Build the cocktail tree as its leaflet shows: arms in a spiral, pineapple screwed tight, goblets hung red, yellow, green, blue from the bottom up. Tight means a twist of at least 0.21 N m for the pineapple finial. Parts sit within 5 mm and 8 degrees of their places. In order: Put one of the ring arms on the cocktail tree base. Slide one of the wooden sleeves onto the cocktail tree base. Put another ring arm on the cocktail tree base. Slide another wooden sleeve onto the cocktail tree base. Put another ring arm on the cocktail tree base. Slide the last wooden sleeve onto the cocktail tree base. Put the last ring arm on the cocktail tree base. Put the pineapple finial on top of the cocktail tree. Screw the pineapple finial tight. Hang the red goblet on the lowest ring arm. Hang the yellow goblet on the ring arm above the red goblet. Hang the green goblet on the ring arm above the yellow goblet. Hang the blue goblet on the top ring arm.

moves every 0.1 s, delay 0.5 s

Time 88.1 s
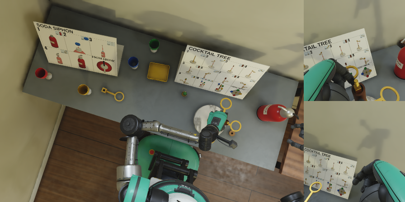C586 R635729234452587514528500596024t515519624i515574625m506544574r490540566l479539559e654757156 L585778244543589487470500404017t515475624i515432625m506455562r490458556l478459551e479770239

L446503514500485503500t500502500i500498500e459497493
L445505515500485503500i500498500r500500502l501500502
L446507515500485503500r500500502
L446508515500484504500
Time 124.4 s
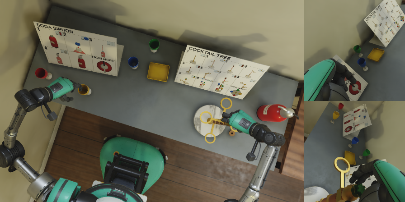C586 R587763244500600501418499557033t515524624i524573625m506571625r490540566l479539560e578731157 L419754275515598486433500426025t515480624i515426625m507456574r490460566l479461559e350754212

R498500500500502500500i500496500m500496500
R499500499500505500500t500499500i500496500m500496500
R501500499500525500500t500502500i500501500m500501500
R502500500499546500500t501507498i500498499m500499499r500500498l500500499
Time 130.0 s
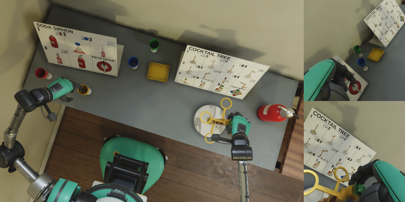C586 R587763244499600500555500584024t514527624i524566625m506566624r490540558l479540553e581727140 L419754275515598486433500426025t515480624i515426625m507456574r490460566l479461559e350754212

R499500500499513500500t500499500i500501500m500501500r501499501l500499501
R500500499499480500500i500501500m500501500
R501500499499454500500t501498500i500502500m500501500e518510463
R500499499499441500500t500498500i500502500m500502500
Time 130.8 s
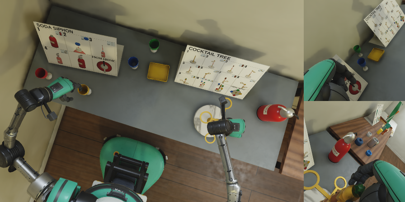C586 R587763244500600501600500509027t514526624i524568625m506568625r491541557l478541552e576719153 L419754275515598486433500426025t515480624i515426625m507456574r490460566l479461559e350754212

R501500500500445500500r500500503l501498503
R501499500501446500500r500500502
R501499500500445500500r500500502l501499503
R500500500500443501500t500505500i500497500m500496500r500500503l500501503
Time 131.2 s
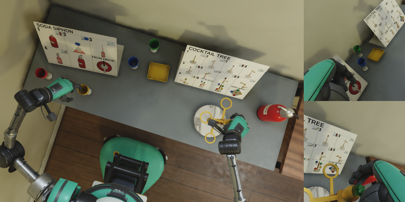C586 R587763244500600499558500582038t514520624i524573625m506573625r490540558l479540554e582728138 L419754275515598486433500426025t515480624i515426625m507456574r490460566l479461559e350754212

R498500501500441501500t501504500i499498500m500499500l500501502
R498500501500448501500t500501500i500499500
R497500501500469501500t500501500i500499500m501500500
Rt501508498i500496499m500496499r500500499l500500499
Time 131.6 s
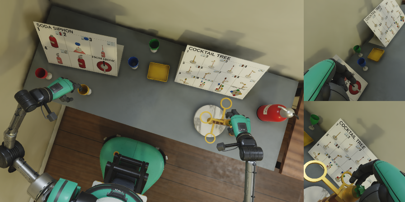C586 R587763244502600500483501599040t515519624i524574625m506574625r490540563l479538557e583732140 L419754275515598486433500426025t515480624i515426625m507456574r490460566l479461559e350754212

Rt500502500i500498500m500497500r500500501l500500501
R500499498t501506499i500498500r500500499l500500499
R500499499t501510498i499497499m500498499r500500497l501500498
R500500499500502500500t502515496i499494498m500495498r500500497
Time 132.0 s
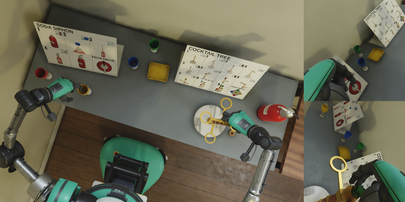C586 R586763244501600501420500560036t515522624i524572625m506573625r490540566l479539559e579732156 L419754275515598486433500426025t515480624i515426625m507456574r490460566l479461559e350754212

R500500498t502514496r500500497l501501497
Rt502515496i500494499m500495499r500500497
R499499499500510500500t502514497l500500498
R500499500499532500500r500500497l500500498
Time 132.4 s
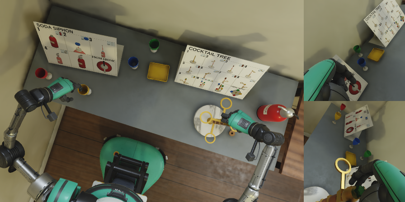C586 R586763244501600501418500557031t515524624i524569625m506570625r490540565l479539559e579732157 L419754275515598486433500426025t515480624i515426625m507456574r490460566l479461559e350754212

R500499499500551500500i499493499m500495499l500500498e511500455
R500499499501557500500t502514497m500494499r500501497l500501498
R500500499501557501500i498491498l500501498
R501500500501556501500m499492498r500501498l500501498
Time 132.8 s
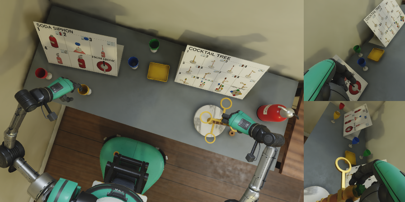C586 R587763243501600501420500560025t514527623i524567624m506568624r490540561l479540556e580732154 L419754275515598486433500426025t515480624i515426625m507456574r490460566l479461559e350754212

R501500500500556500500
R501500499500558500500t502514496r499501499l500501499e497489507
R501500499500561501500
R501500499501562501500e489475531
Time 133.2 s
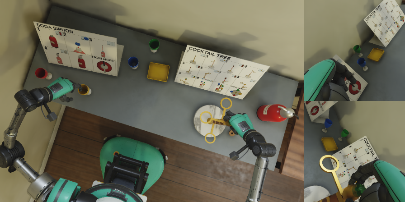C586 R587763243501600500476501597024t514528624i524567625m507568625r490541558l479540553e583733138 L419754275515598486433500426025t515480624i515426625m507456574r490460566l479461559e350754212

R501500499500562500500r500501499
R501500499500562500500
R501500499500560500500t500512497i499493498m500496498e477482549
R501500498500539500500t499505499i500497500m500499500
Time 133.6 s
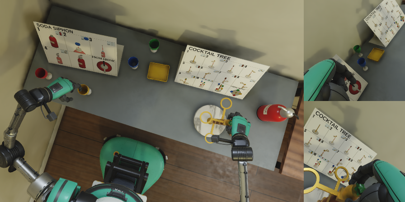C586 R587763243500600500554500584024t516528624i523567625m506567625r490542557l478541551e582730140 L419754275515598486433500426025t515480624i515426625m507456574r490460566l479461559e350754212

R501500498499512500500t499500500i500501500m500501500r500499500
R501500497499479500500t500499500i500502500m500502500
R501500498499454500500t500499500i500503500m500502500
R501499498500441500500t500498500i500503500m500503500e521518453
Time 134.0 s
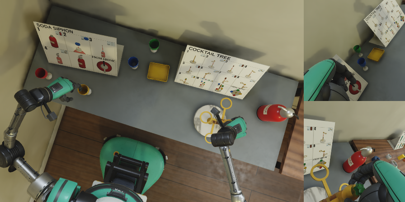C586 R587763243500600501599500512024t517528624i523567625m506566624r490543556l478542551e575721157 L419754275515598486433500426025t515480624i515426625m507456574r490460566l479461559e350754212

R500499499500437500500t500495500i500505500m500505500r500500501l500500501
R499499500501438500500t499495500r500499502l501498503
R499499501501439500500m500504501r500499506l501498505
R500499501501440500500r500499505l500499504e505514482
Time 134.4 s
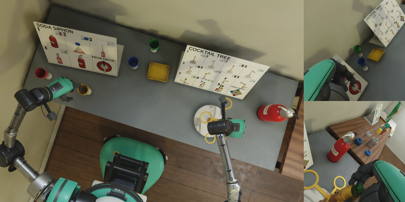C586 R587763243500600500600500509028t516525624i524569625m506568624r490542556l478542551e577722153 L419754275515598486433500426025t515480624i515426625m507456574r490460566l479461559e350754212

R500499501502442500500t499499500m501501501l500499502
R500497501502443500500r500500502l500500502
R500498500502443500500r500500502
R500498501502442500500t500501500i500499500m500499500r500500504l501500503
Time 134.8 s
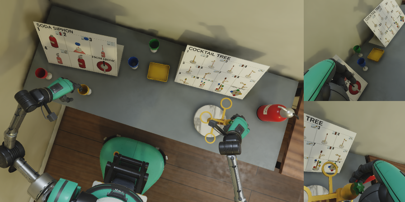C586 R587763243500600498559502581037t516521624i524573625m506573624r490541558l478540553e582731138 L419754275515598486433500426025t515480624i515426625m507456574r490460566l479461559e350755212

R499499501501440500500t500506499i500498500m500497499r500500502
R498499502501449501500t500502500i500499500m500498500r500500502e486494545
R498499501502471501500t500503500i500499500m500498500
R499498500t500508499i500496500m500496499r500500499l500500499
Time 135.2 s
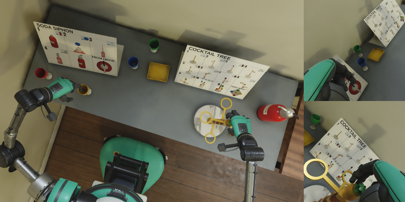C586 R587763243501600498481502598039t515520624i524574625m506574626r490540563l478539557e583733141 L419754275515598486433500426025t515480624i515426625m507456574r490460566l479461559e350755212

Rt500499500i500500501m500499500r500500501l500500501
R500499499t500506499i500497500m500497499r500500499l500500499
Rt500498501i500499500m500501501r500500501l500500501
Ri500499499
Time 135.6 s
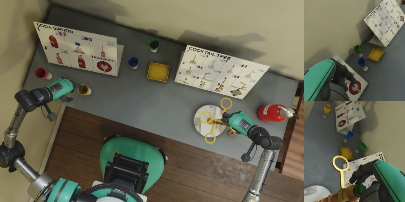C586 R587763243501600500420500560034t515523624i524573625m507572625r490540566l479539559e579731156 L419754275515598486433500426025t515480624i515426625m507456574r490460566l479461559e350754212

R499500502
Rt500499500i500501500
hold
hold
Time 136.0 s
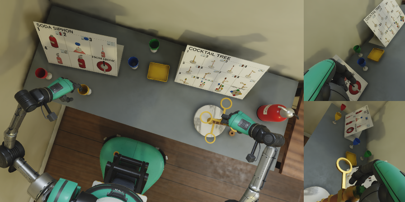C586 R587763243500600501418500557029t515526624i524571626m507570625r490540566l479539559e579732156 L419754275515598486433500426025t515480624i515426625m507456574r490460566l479461559e350754212

R501500500500501500500t500502499i500496500m500495499
R501500500499506500500t500502500i500495500m500495500
R502500500499526500500t500501500
R501499499500547500500t500505499i500500499m500500499r500500499l500500499
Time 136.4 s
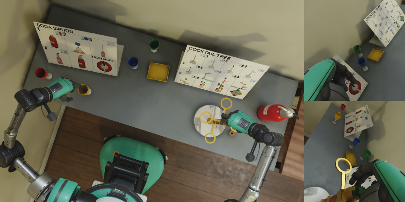C586 R586763244501600501418500557033t515523625i524571625m507570626r490540566l479539560e579731156 L419754275515598486433500426025t515480624i515426625m507456574r490460566l479461559e350754212

R501499498501557500500t501511497i499499499m500498498r500500497l500500498
R501499498501558501500t502517496i499495498m499494497l501500497e506502464
R500499500501557501500i499493498m499492497r500500497
R500499501501556500500i499491498m499491497r500500497l501501497
R500499501501556500500t501513497m500491497r500500497e497488501
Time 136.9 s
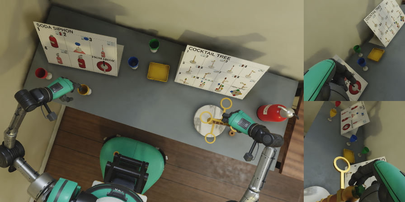C586 R587763244501600499434501575028t515523625i524567625m507567626r490540566l479539560e582732147 L419754275515598486433500426025t515480624i515426625m507456574r490460566l479461559e350754212

R500499500500558500500r500500497l500500498
R500499500500560500500m500493498r500500497l500500498
R500499500500561500500t501514496l500500498e487477536
R500499500500561500500r500501497l500501498
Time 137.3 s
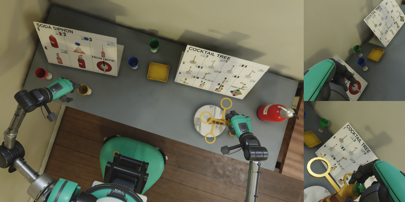C586 R587764243500600499510501600024t515528624i524568625m506567625r490540563l479539557e583733137 L419754275515598486433500426025t515480624i515426625m507456574r490460566l479461559e350754212

R501499500500562500500e477479549
R500499499500548500500t500508498i499496499m500497499r500500499
R500499499500524499500t500501500i500501500m500501500r500499501l500499501
R501499499500493500500t500499500
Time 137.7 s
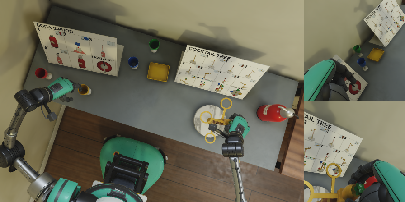C586 R587763243499600500580501560024t515528624i524567625m506566625r490540559l479540554e580725146 L419754275515598486433500426025t515480624i515426625m507456574r490460566l479461559e350755212

R501499498500463500500t501499500i500502500m500502500r500500501e514505470
R501499498500445500500t501498500i500503500m500502500
R500499499500438500500t500498500i500504500m500503500
R500500500500438500500t500494500i500506500m500505500r500500502l500500502
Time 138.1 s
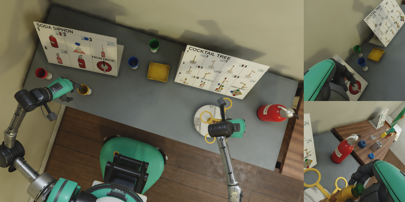C586 R587763244500600501600500490024t515527624i524567625m506566625r490541557l479541552e573719160 L419754275515598486433500426025t515480624i515426625m507456574r490460566l479461559e350754212

R500501501500439500500t500495500i500504500m500505500r500500504e511522468
R500500501501441500500r500499504
R500499500501442500500l500500502
R500500500501443500500r500500502
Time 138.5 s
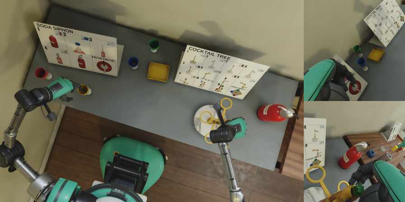C586 R587763243500600500591501542029t515525624i524569625m506569625r491540559l478540553e580724146 L419754275515598486433500426025t515480624i515426625m507456574r490460566l479461559e350754212

R500500500501443500500r500500502
R500500500501443500500t500503500i500498500m500498500r499501503l501500503e496497525
R499499501501441501500t500502500i499500500m500499500
R498499501501443501500t500508499i499497500m500497499r500501500l501500501
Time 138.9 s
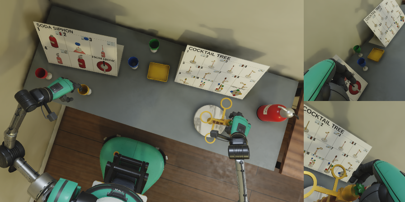C586 R587763243500600498529502596039t515520624i524574625m506574625r491540562l478540555e583732137 L419754275515598486433500426025t515480624i515426625m507456574r490460566l479461559e350754212

R498500501501462501500t500502500i500497500m500497500r500500501l500500501
R499500501501485501500t500505499i500498500r500500499
Rt501510498i500496499m500495499r500500497l500500498
Rt501516496i499493499m500493498r500500497
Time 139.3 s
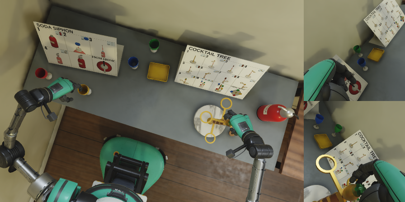C586 R587763243502600499451502587038t515521624i524573625m506573625r490540565l479539558e581732147 L419754275515598486433500426025t515480624i515426625m507456574r490460566l479461559e350754212

R499499499t501514497i499494499r500500497
Rt500495501i500502501m500503501r500500502l500500502
R498499501t501502500i500501500m500499500 L505501499500501499500t500506500i500494500
R498499501500502500500t501509498i500498500m500497499r500501500l501500500 L516502496501502497500t500510500i500490500
